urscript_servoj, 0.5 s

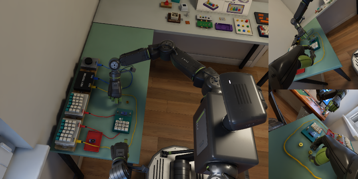R joints 83 49 -97 69 131 -73 -89, 502 -254 23, -2 5 -100, -15 99 6, 24, tips 15 28 124, 23 66 126, 6 66 125, -10 40 66, -22 39 60. L joints 41 33 -32 111 80 -83 -28, 424 77 88, 2 -15 -99, -16 98 -15, 0, tips 33 -78 94, 29 -110 121, 6 -40 64, -10 -38 59, -22 -38 55. Torso joints 401. Base. Camera 379 390 1140, 3 -55 -84, -99 -12 4
servoj([1.4482, 0.8574, -1.6916, 1.2116, 2.2938, -1.2740, -1.5572]) # right
rq_move(192) # right
set_thumb([0.015, 0.028, 0.124]) # right
set_index([0.023, 0.066, 0.126]) # right
set_middle([0.006, 0.066, 0.125]) # right
set_ring([-0.010, 0.040, 0.066]) # right
set_little([-0.022, 0.039, 0.060]) # right
servoj([0.7180, 0.5780, -0.5586, 1.9428, 1.3958, -1.4543, -0.4859]) # left
rq_move(255) # left
set_thumb([0.033, -0.078, 0.094]) # left
set_index([0.029, -0.110, 0.121]) # left
set_middle([0.006, -0.040, 0.064]) # left
set_ring([-0.010, -0.038, 0.059]) # left
set_little([-0.022, -0.038, 0.055]) # left
set_torso([0.401])
set_base([0.000, 0.000, 0.0000])

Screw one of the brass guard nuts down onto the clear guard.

servoj([1.4277, 0.8536, -1.6880, 1.2034, 2.2905, -1.2642, -1.5704]) # right
rq_move(219) # right
set_thumb([0.015, 0.033, 0.124]) # right
set_index([0.023, 0.060, 0.126]) # right
set_middle([0.006, 0.061, 0.125]) # right
set_little([-0.021, 0.039, 0.060]) # right
servoj([0.7185, 0.5771, -0.5589, 1.9413, 1.3958, -1.4544, -0.4865]) # left
set_thumb([0.033, -0.079, 0.094]) # left
set_little([-0.022, -0.038, 0.054]) # left
set_base([0.000, 0.000, 0.0002])
